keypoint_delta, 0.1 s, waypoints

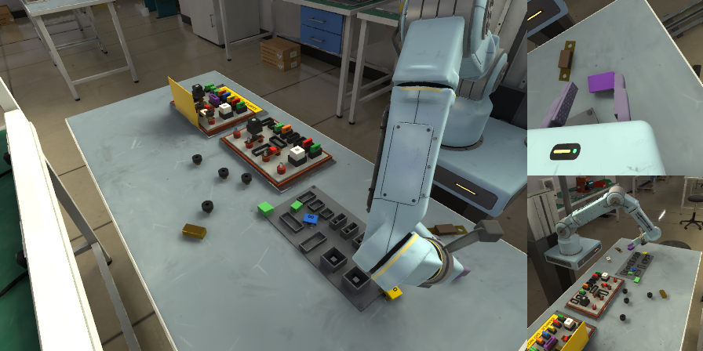R 300 482 301, 78 58 23, 30 -3 -95, 58. Base. Camera 533, -4 65 76, 100 6 0

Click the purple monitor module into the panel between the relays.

R501502496501499501501498501 B500500500
